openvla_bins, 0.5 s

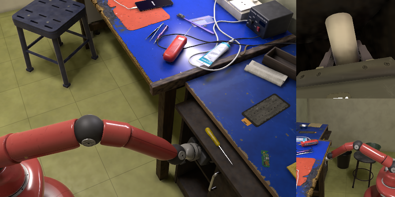R 283 204 1292, 81 -2 58, -45 -66 60, 55. Camera 1524, 0 -67 -74

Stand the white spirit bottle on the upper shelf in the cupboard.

134 138 143 128 128 128 117
